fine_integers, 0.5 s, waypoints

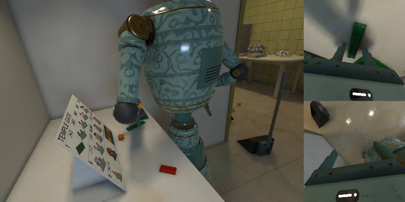R 26 -335 732, -34 -30 -89, -62 78 -3, 110. L 212 188 788, 1 -16 -99, 100 1 0, 50. Base. Camera -492 624 1240, 72 -59 -37, -66 -75 -8
2628,-33474,73220,8823,-25502,2524,11000,21180,18836,78797,21232,21428,-1698,5045,0,0,0

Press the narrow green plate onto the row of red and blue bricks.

2608,-33444,73237,8824,-25500,2526,11000,21196,18832,77524,21321,21335,-1699,5045,-29,83,-11
